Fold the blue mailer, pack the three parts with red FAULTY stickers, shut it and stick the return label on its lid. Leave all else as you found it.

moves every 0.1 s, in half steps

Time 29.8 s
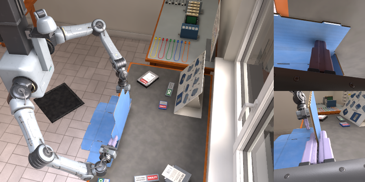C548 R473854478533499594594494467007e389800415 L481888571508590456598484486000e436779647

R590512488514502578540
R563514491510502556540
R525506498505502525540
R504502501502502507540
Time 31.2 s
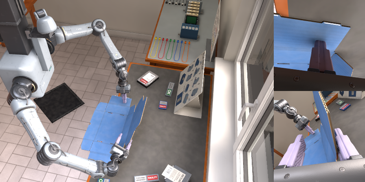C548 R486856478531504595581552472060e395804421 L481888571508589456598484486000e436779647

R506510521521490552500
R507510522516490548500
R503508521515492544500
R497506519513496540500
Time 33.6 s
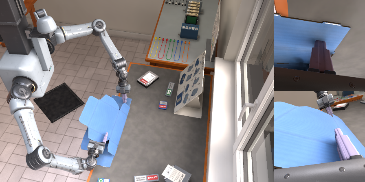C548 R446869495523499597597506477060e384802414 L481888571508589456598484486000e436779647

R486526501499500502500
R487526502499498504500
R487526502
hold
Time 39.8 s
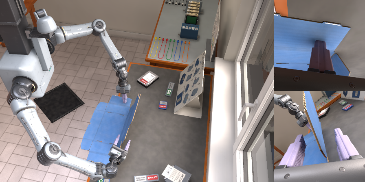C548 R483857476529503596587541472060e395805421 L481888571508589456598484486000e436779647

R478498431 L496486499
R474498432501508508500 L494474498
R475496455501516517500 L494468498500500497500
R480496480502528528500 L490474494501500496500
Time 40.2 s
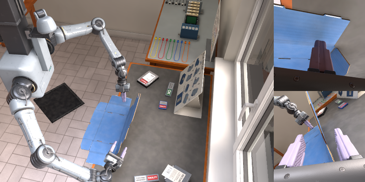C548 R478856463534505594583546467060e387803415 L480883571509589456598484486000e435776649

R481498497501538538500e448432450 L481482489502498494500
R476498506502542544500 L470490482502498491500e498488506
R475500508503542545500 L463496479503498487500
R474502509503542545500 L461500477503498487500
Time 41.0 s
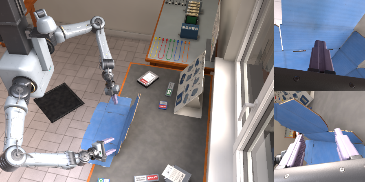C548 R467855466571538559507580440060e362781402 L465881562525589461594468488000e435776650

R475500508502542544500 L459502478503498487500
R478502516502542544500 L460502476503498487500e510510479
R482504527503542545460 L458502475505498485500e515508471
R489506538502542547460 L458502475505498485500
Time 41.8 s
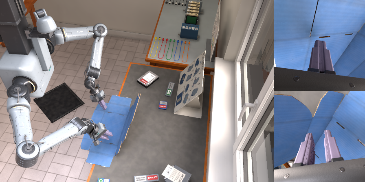C548 R461857482554582519425557467020e384778408 L446882552545583467585449488000e439783639

R518508584501542545500e667482604 L460502476503498487500e513528451
R517508591502544547500 L459502478505498485500
R514508594502544547500 L459502478505498485500
R512508597501544548500e609474634 L456502475503498487500
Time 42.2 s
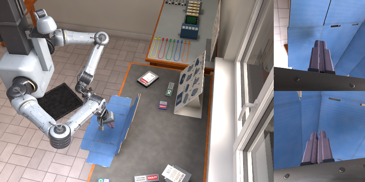C548 R465859500527596507404528496000e416775431 L437882546554579470580441487000e441792628

R510506590502540544500 L460500476503498487500
R507502556501524527500e544468580 L476500488e476568485
Le494522489
R501500498500502500500
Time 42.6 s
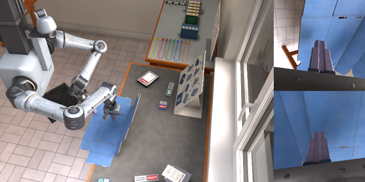C548 R467860513508600504401507515000e427769450 L432882543558576472576437487000e437806624

hold
hold
hold
hold
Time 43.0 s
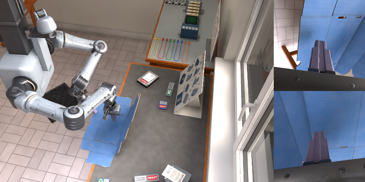C548 R467860513508600504402507516000e427770449 L432882543558576472576437487000e437806624

R501498498
hold
R502498501 L500500500
hold
hold
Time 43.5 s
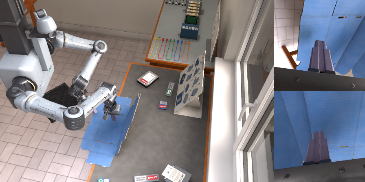C548 R467859513508600504401507516000e427769449 L432882543558576472576437487000e437806624

hold
B496501497
B483502491
B468504483
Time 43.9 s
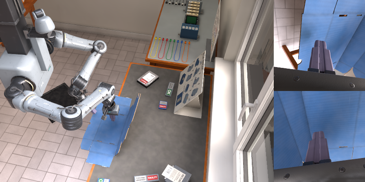C548 R463859512509600504402508517000e423769449 L429881543558576471576436486000e435806624

L486504501500500500500 B457505477
B455505476
B463504481
B479502489
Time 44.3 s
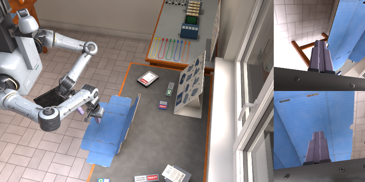C548 R440860508508600503403507524000e399770448 L408882541556576467575437481000e422806622

hold
hold
hold
L497500500
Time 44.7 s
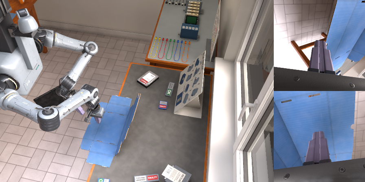C548 R442859508509600503403508524000e397769448 L410882541556576467575436481000e421806621

hold
hold
hold
hold
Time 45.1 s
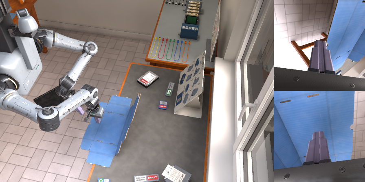C548 R442859508508600503403507524000e397769448 L409882541556576467575436481000e421806622

hold
R542528507 L507534498500496497500
R582554512 L517568499498492496500
R589564513 L530572499500490494500
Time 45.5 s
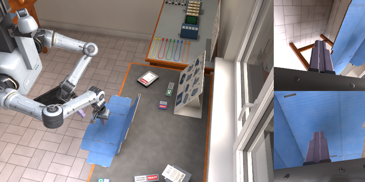C548 R453867510508600503403507524000e400773454 L412891541560574469574434484000e424800613

R576568510500498500500 L530566499500490494500
R546576508 L523556498500494497500
R521578503 L528540495498496499500
R511568499 L536522492e499484470
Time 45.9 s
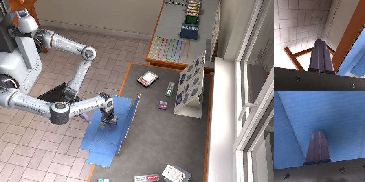C548 R462883511507600503403506523000e404783466 L418902540563572472573432488000e424798602

R504556498 L540510490500498500500e504480480
R500542500 L542502491
R500528500 L538500493
R500516500 L525500495
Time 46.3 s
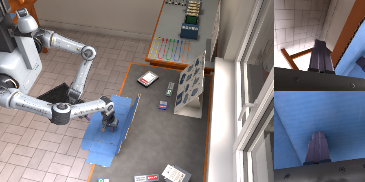C548 R462889511508600503403507523000e404787469 L427903538563572472573432489000e425794599

hold
hold
hold
hold
L496474502
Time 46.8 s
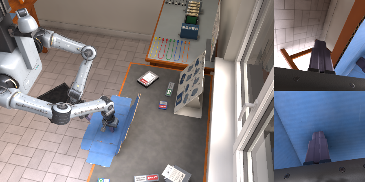C548 R462889511507600503403507523000e404787470 L427902538563573472573432488000e425794599

L495450503500502500500
L499438504e508480536
L506438500500500497500e506490536
L513438490e502494531
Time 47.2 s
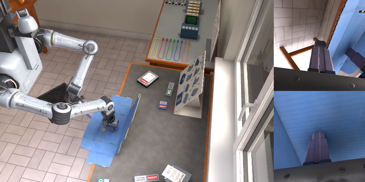C548 R462889511508600503403507523000e404788470 L427889538563572472572432488000e427791606

L523444486498498496500
L528452479498498493500
L530462478
L529472475498500496500
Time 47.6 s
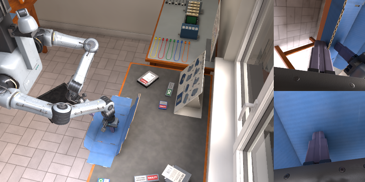C548 R463889511508600502403508523000e404787469 L433880535565571472571430488000e427790610

L532478472498500493500
L535484472498500493500
L535490472497500495500e503478479
L536496476497500495500e501478477
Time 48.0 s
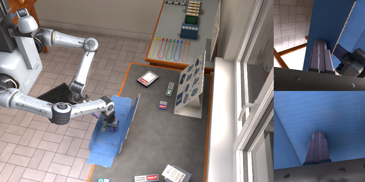C548 R463889511508600502403508523000e404787469 L440878530568568472568427489000e427787607

L537502479498500493500e502480476
L540504481
L543506484498502496500
L544508488497500495500
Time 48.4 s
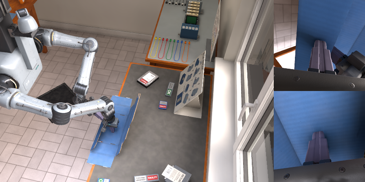C548 R463889511509600503403508523000e404787470 L448879527570565472566425490000e428784604

L539508491498500496500
L508502499
L479494506e502500501
L460492510500500503500e499508507
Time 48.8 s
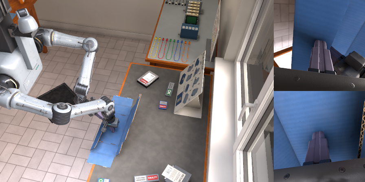C548 R463889511509600503403508523000e404787469 L448878527571564472565424490000e428783603

L450496512500502506500
L452500516500502506500
L456500520500500506500
L459506523502500507500
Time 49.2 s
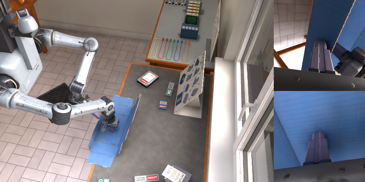C548 R463889511509600503403508523000e404788469 L439877530568568471568427489000e428786607

L462512523
L474508515500500503500e499508504
hold
hold
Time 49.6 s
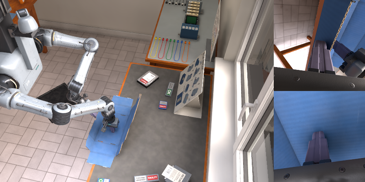C548 R463889511509600503403508523000e404788469 L435878533567569471569429489000e427788609

hold
hold
L497502503
L500484521498502506500
L504450554492508519500
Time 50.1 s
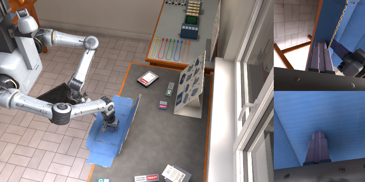C548 R463889511509600503403508523000e404788469 L435876536564571469572431489000e428786611

L516438580485512529500
L528446584481514534500
L541464578476516534500
L560482575471518533500e429496663
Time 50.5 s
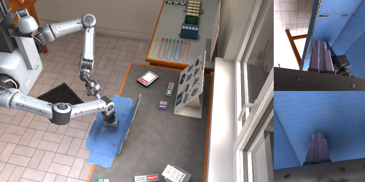C548 R463889511509600503403508523000e404788469 L443866553541578453585449490000e422766644

Re500502503 L575496572470518532500e423544639
Re499500502 L582504568470516529500e436558596
L589510559472512523500
L595516542473510516500
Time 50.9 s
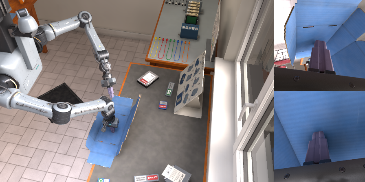C548 R463889511509600503403508523000e404787470 L462867566520571433593464490000e411775664

L603520525474508512500
L606528512476504506500
L607530502479502503500
L602530498480502501500
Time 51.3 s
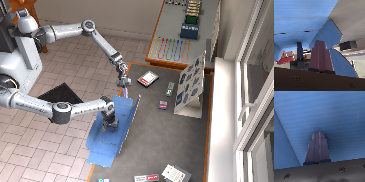C548 R463889511509600503403508523000e404787470 L486872568514559421594467492000e416785655

L595526494484502500500
L577524490492500501500
L566520485497498500500
L558520481498498499500
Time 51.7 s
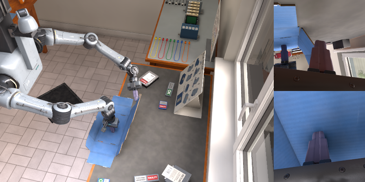C548 R463889511509600503403508523000e404787470 L503877565513554417594467493000e422798635

L537522469
L512528455
L494528455
L479524463
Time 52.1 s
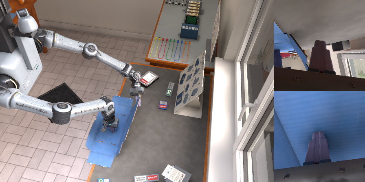C548 R463889511509600503403508523000e404787470 L506882556514554417594466494000e422806617

L466516484
L453508502
L437508509506502505500
L424514509512502508500e501456567
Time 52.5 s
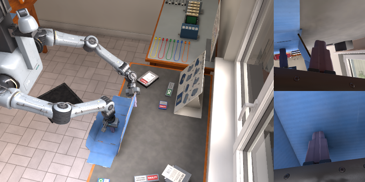C548 R463889511508600502403507523000e404787470 L497881556514556418594467493000e422801631

L421520500516504509500
L425514486515504510500
L443498472515504510500
L452490464518504510500
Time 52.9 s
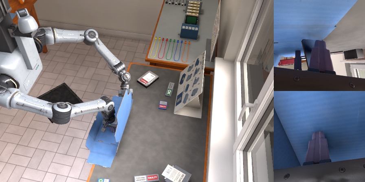C548 R463889511509600503403508523000e404787470 L484883553507566425596475488000e422792638

L463482460518504510500
L470482461518504510500
L470488458524502502500
L467494456534498495500
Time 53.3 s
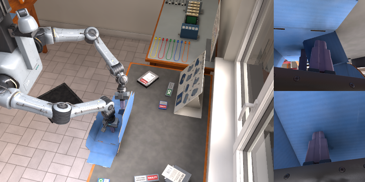C548 R463889511509600503403508523000e404787470 L478879544504578437597481483000e425784633

L480504456542496491500
L498514456543496490500
L512518458543496490500e513480377
L519520466538496493500e500488381
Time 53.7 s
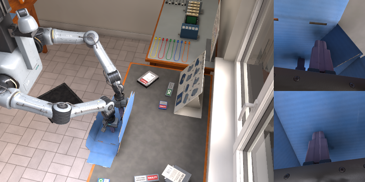C548 R463889511509600503403508523000e404787470 L478882535512593465596480479000e429777613

L502504501503500500500e502500489
L479484543461504509500e497508616
L492484577440504512500
L517496578436504511500
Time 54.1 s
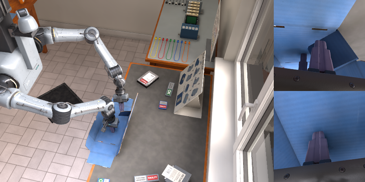C548 R463889510508600502403508523000e404787470 L478880544506580441596480483000e427780626

L520502554455504506500
L508502528482502503500
hold
hold
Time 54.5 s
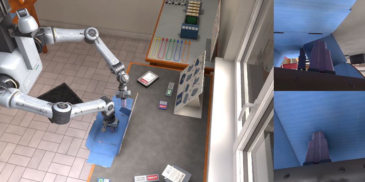C548 R463889510509600503403508523000e404787470 L480880548503571430597480484000e424786635

hold
L497502503
L497502503
L496504505
L495504506
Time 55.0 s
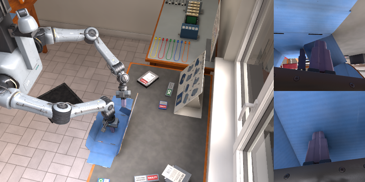C548 R463889510509600503403508523000e404787470 L480880549504571430597480484000e424787635

hold
hold
L464504545513496490500
L433508590530492481500
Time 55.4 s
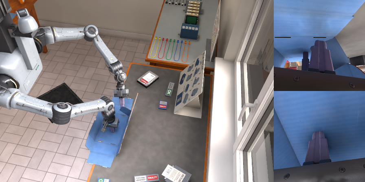C548 R463889510508600503403508523000e404787470 L475881555509576435596476485000e423785640

L419508612538492477500
L418508604537492479500e457472587
L412510590530492484500e447500586
L406514575523494488500
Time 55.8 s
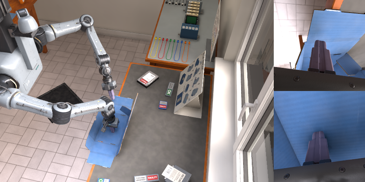C548 R463889510509600502403508523000e404787470 L457882577524587457593466484000e413778660

L411516539514498493500
L422516502
L450512470500500500500
L478504452
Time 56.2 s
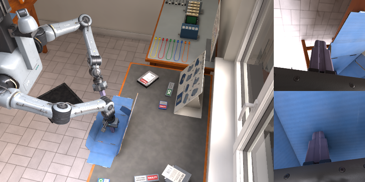C548 R463889510509600502403508523000e404787470 L444885575527588460592464483000e409781665

L508500457e530498462
L529500472
L547500479498502509500
L549502479494506519500
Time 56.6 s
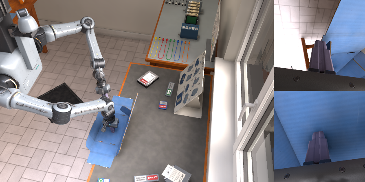C548 R463889510509600503403508523000e404787470 L451885568522588459593468482000e415781657

L549500474493506523500
L541498467493506523500
L528490461495506522500
L515482458495504522500
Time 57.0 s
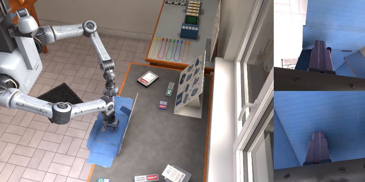C548 R463889510509600503403508523000e404787470 L459883560504588454596484479000e421781647

L512478452493504520500
L510480448494504519500
L502486449502504513500e520488440
L491494452512502505500
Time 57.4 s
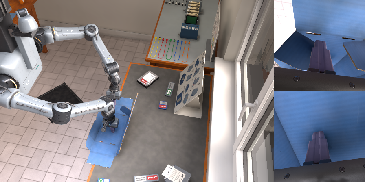C548 R463889510508600503403508523000e404787470 L461879549493588453597495476000e425780636

L478504458514502502500
L468512464514500502500
L460516473516500500500
L460518482513500500500
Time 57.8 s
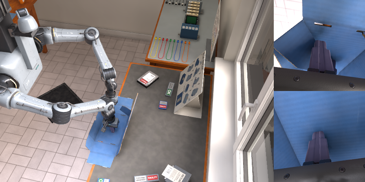C548 R463889510508600503403508523000e404787470 L454882541492593463597498475000e428780625

L499502507500500500500
L538484535486500498500
L538488567478498495500
L513502580481498492500
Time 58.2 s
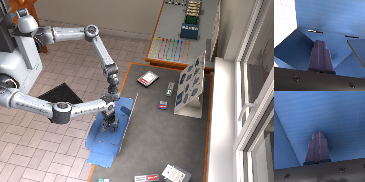C548 R463889510508600503403508523000e404787470 L460880550495589454597493477000e426780633

L497508556490498494500
L497504519
hold
L499500502
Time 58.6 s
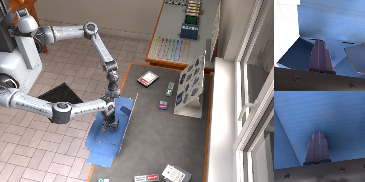C548 R463889510509600503403508523000e404787470 L460881555497587451597491477000e423781641

hold
hold
L504458530e493468526
L509418558500502500540e484444552
